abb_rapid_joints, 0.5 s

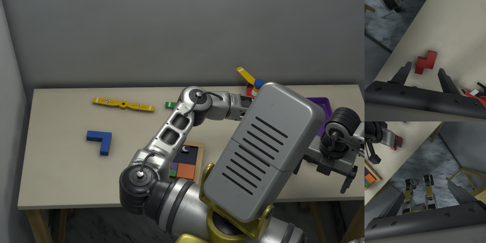R joints 117 44 -86 123 -61 98 -99, 313 -137 299, 0 0 -100, 0 -100 0, 110. L joints 87 5 -103 67 -87 76 28, 497 -10 60, 0 0 -100, 55 83 0, 68. Torso joints 380. Base. Camera -560 -125 1448, 59 25 -77, 44 -90 5
T_ROB_R: MoveAbsJ [117.0,44.1,-86.1,122.7,-61.3,98.1,-98.7], vmax, fine, tool0;
T_ROB_R: g_MoveTo 110.0;
T_ROB_L: MoveAbsJ [87.4,4.7,-103.5,66.6,-86.7,76.5,28.1], vmax, fine, tool0;
T_ROB_L: g_MoveTo 68.1;
Set_torso [379.7];
Set_base [0.0,0.0,0.0];

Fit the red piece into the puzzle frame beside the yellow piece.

T_ROB_L: MoveAbsJ [84.5,3.7,-104.8,64.2,-88.4,73.9,27.3], vmax, fine, tool0;
Set_base [-0.1,-0.1,0.0];
